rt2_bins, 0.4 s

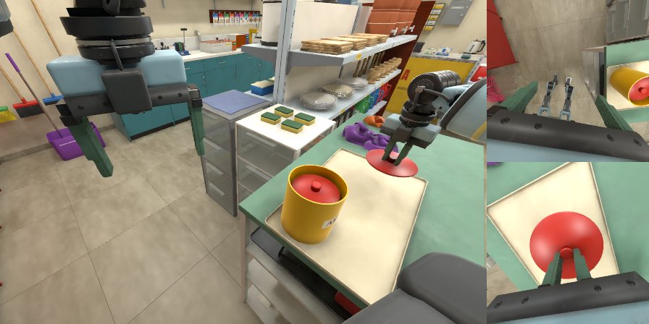R 440 -626 137, 0 -1 -100, -98 -21 1, 22. L 432 -7 327, 0 0 -100, 0 -100 0, 110. Base. Camera 188 -34 478, 73 -31 -61, -39 -92 0

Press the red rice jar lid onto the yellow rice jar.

0 125 198 160 128 128 128 255 128 128 128 128 128 128 0 128 128 128
